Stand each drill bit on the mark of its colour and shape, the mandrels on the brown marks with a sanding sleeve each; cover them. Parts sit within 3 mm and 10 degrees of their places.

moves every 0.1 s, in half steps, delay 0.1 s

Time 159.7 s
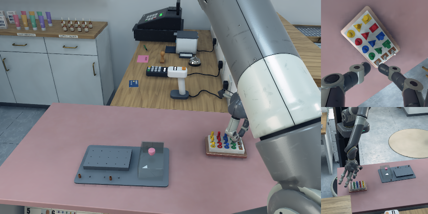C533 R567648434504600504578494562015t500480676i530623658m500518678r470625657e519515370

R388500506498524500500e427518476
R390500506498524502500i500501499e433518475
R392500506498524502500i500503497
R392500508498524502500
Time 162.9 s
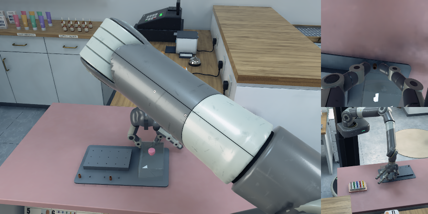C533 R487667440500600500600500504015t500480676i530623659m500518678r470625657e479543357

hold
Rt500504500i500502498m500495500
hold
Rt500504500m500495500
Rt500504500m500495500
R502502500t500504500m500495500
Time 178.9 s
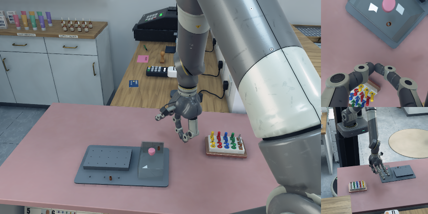C533 R521647430500600501446499584000t500488676i530623659m500508678r470623658e518506362

R492492497t500502499i500496503m500497499r500494504
R483484494500498500500t500497500i500501499m500503500r500501499
R465482490500494500500t500492500i500505495m500508500r500507494
R444488482500494500500t500492500i500505495m500509500r500507495
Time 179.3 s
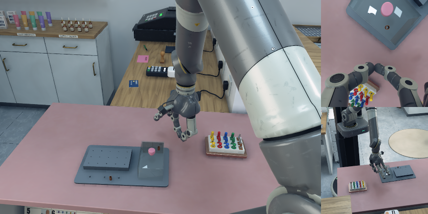C533 R517644428500600501445499583002t500486676i530621660m500511678r470620660e516504359

R433494479498494500500
R435498479498494498500
R446504484500494500500
R456508487500494500500
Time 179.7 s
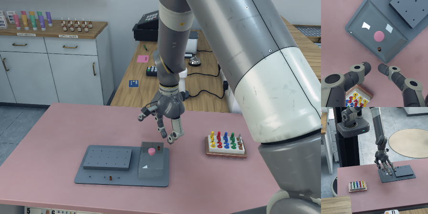C533 R503644424500600500441500581014t500480676i530624657m500518678r470625657e511504355

R473510491
R485510496
R494508499
hold
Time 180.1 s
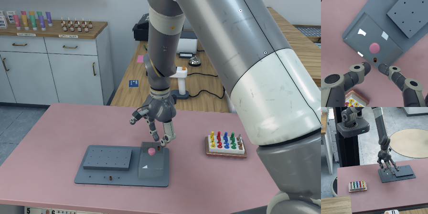C533 R499646423500600500440500580015t500480676i530624657m500518678r470625657e508505355

hold
R500508500
R500518500
R500526500
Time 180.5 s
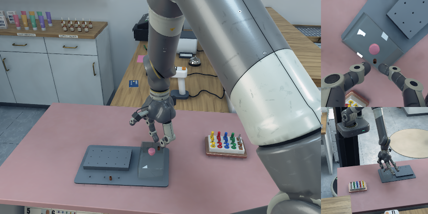C533 R499648423500600500440500580015t500480676i530624657m500518678r470625657e508507356

R500526500
R500520500
R500514500
hold
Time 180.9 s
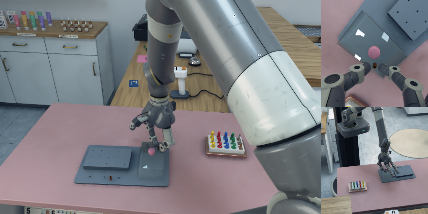C533 R499652423500600500440500580014t500480676i530624657m500518678r470625657e507509359

R500502500
R500504500
Rt500499500
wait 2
Rt500504500m500495500
hold
Rm500495500
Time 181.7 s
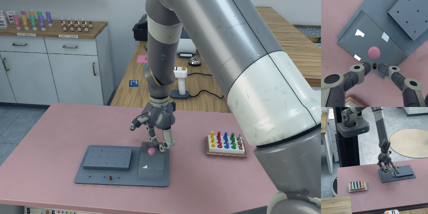C533 R499652423500600500440500580010t500482676i530624657m500515678r470625657e507509359

Rt500504500m500495500
Rt500504500m500495500
Rt500501500m500497499
Rt500504498i500498502m500494497r500497502
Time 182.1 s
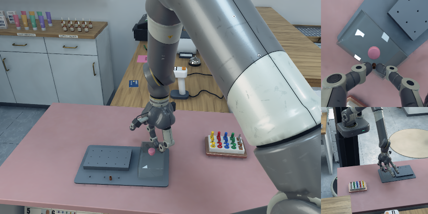C533 R499652423500600500440500580005t500484676i530624657m500512679r470625657e507509359

Ri500495504m500493496r500493506
R502496500t500505498i500493506m500492497r500493506
R504484502i500492506r500492506
R521476506i500492506r500492506
